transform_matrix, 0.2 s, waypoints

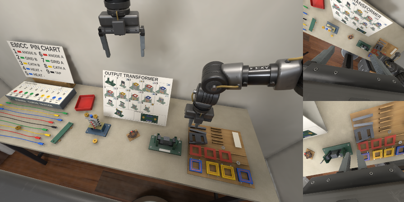R 502 -111 183, 0 0 -100, 0 -100 0, 20. L 538 196 499, 0 0 -100, 24 -97 0, 110. Base. Camera 127 17 734, 65 13 -74, 20 -98 0
right matrix: 1.000 0.001 0.001 0.502 0.001 -1.000 -0.002 -0.111 0.001 0.002 -1.000 0.183; gripper: 0.020
left matrix: 0.971 0.239 0.001 0.538 0.239 -0.971 -0.003 0.196 0.000 0.003 -1.000 0.499; gripper: 0.110
base: 0.000 0.000 0.000

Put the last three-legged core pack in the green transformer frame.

right matrix: 1.000 0.001 0.029 0.503 0.001 -1.000 -0.005 -0.114 0.029 0.005 -1.000 0.178; gripper: 0.038
left matrix: 0.971 0.239 0.001 0.539 0.239 -0.971 -0.002 0.195 0.000 0.002 -1.000 0.499
